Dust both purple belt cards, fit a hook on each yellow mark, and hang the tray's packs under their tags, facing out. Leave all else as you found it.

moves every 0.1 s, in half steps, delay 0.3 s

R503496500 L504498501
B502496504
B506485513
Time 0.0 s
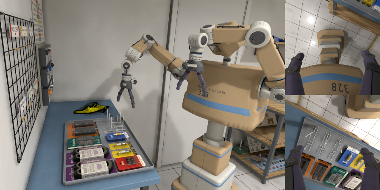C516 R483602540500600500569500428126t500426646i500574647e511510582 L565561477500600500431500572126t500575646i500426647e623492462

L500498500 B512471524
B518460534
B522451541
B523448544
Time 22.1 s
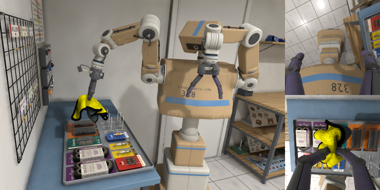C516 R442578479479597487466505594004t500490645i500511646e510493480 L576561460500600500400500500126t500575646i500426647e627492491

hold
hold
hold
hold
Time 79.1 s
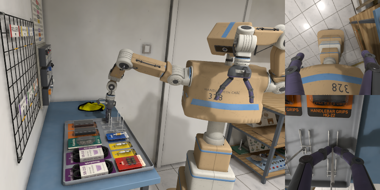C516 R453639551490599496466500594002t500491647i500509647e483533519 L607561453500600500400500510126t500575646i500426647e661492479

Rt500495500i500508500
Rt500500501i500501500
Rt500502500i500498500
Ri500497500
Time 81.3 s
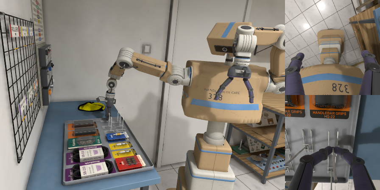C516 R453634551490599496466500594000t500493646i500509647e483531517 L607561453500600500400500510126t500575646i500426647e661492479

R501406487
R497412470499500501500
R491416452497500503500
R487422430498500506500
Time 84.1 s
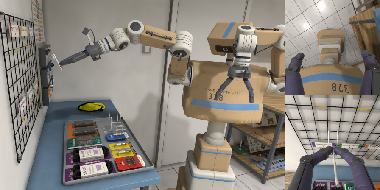C516 R428529435413538469466500594000t500493646i500509647e544508464 L607561453500600500400500510126t500575646i500426647e661492479

R440484468495500512500
R448492483
R460494491
R479496497
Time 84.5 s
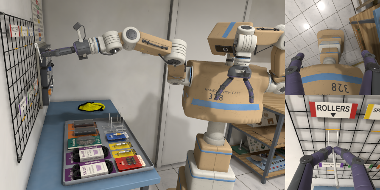C516 R417522420408521466466500594000t500493646i500509647e535517461 L606561453500600500400500510126t500575646i500426647e661492479

R492496501
R497496503
hold
hold
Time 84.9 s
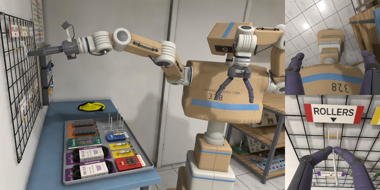C516 R410522418408520466466500594000t500493646i500509647e527518463 L607561453500600500400500510126t500575646i500426647e661492479

hold
hold
hold
R506496505
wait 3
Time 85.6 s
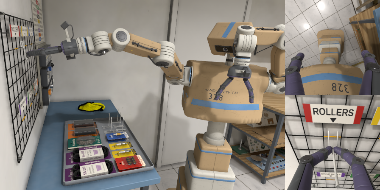C516 R410522418408519466466500594000t500493646i500509647e527518463 L607561453500600500400500510126t500575646i500426647e661492479

R499496499503502497500
R493496496502504494500
R487496494504506490500
R485494492504506490500
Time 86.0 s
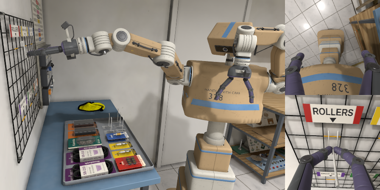C516 R410522418408520467466500594000t500493646i500509647e526518463 L607561453500600500400500510126t500575646i500426647e661492479

R490494496502504494500
R493498499
R500502500
R504506504
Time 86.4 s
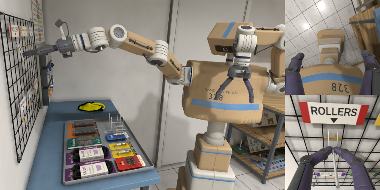C516 R407522416408527471470500595000t500493646i500509647e517518468 L606561453500600500400500510126t500575646i500426647e661492479

R507510504497500503500
R504514504496500507500
R503514503495500512500
R502514504494500516500
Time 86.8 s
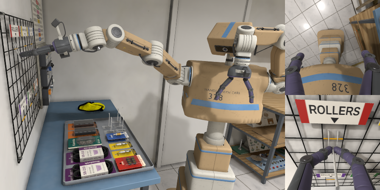C516 R406524416408527471470500595000t500493646i500509647e517519468 L607561453500600500400500510126t500575646i500426647e661492479

R504510504495500514500
R504506504498500511500
hold
hold
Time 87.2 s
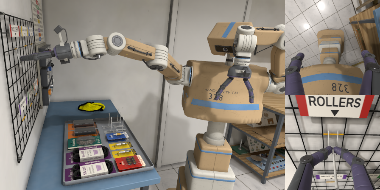C516 R406527416406517470470501595000t500493646i500509647e522525462 L607561453500600500400500510126t500575646i500426647e661492479

R504496504499500501500
hold
hold
Rt500502499i500495498
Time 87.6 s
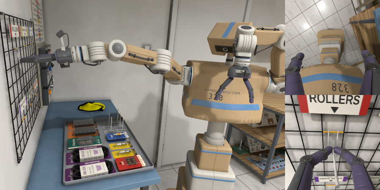C516 R406528416406514470470500595000t500493646i500509647e523526461 L607561453500600500400500510126t500575646i500426647e661492479

Rt500501500i500498500
Rt500499500i500501500
Rt500497500i500503500
Rt500495500i500505500
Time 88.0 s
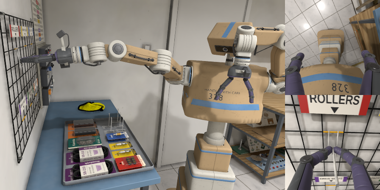C516 R406528416406513470470500595000t500493646i500509647e524526461 L607561453500600500400500510126t500575646i500426647e661492479

Rt500490500i500508500
Rt500493500i500505500
hold
hold
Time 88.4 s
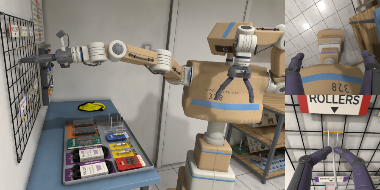C516 R406528416406514470470500595006t500490646i500512647e524526461 L607561453500600500400500510126t500575646i500426647e661492479

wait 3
R509496505
R517496507
R535496515
R554496521
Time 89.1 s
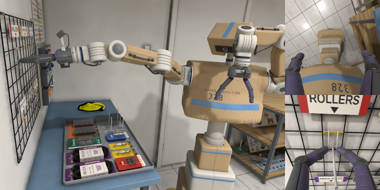C516 R406528416406514470470500595017t500483646i500517647e524526460 L607561453500600500400500510126t500575646i500426647e661492479

R574496528e578486481
R589500536500502497500
R588508546504502490500
R577518552506502481500
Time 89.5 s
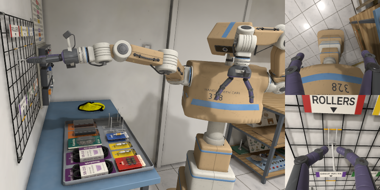C516 R414528419406513470469500595017t500483646i500517647e537524457 L607561453500600500400500510126t500575646i500426647e661492479

R561534564511502470500
R547548574515500459500
R536558583517500451500e489438536
R531566586517500448500e470438540
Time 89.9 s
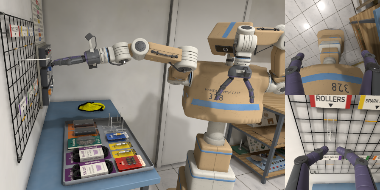C516 R431531429407522471470500595017t500483646i500517647e553518457 L607561453500600500400500510126t500575646i500426647e661492479

R529570588517498448500
R529570588517498451500
R529570588517498454500
R531570589516498455500
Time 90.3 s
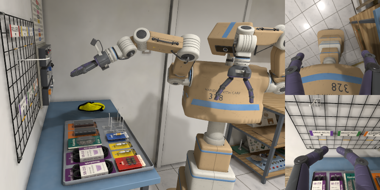C516 R439546446420555475470500595017t500483646i500517647e549507465 L607561453500600500400500510126t500575646i500426647e661492479

R529572590513498458500
R529574590513500461500
R529574590513500464500e438496528
R529572590511498467500
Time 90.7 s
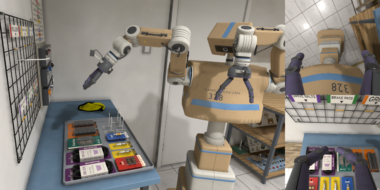C516 R445562464442580482468499595017t500483646i500517647e538502471 L607561453500600500400500510126t500575646i500426647e661492479

R528572589510498471500
R529572590508498473500
R531572586508500475500
R529572588509500478500
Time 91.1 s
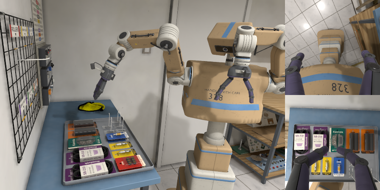C516 R451577481462592487467499595017t500483646i500517647e529501475 L607561453500600500400500510126t500575646i500426647e661492479

R531574589507498483500
R531570586505498486500
R527562578505500488500
R522554568505500491500e454528528
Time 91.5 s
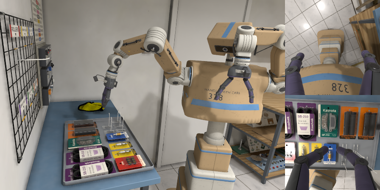C516 R458596502481598493466500594017t500483646i500517647e513508480 L607561453500600500400500510126t500575646i500426647e661492479

R517538550502500494500
R513522530
R508508515501500499500
hold
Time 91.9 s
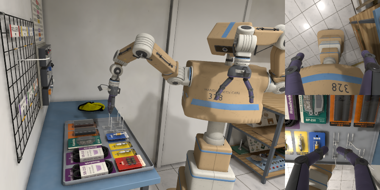C516 R463609518489599496465500594017t500483646i500517647e503513486 L607561453500600500400500510126t500575646i500426647e661492479

hold
hold
hold
hold
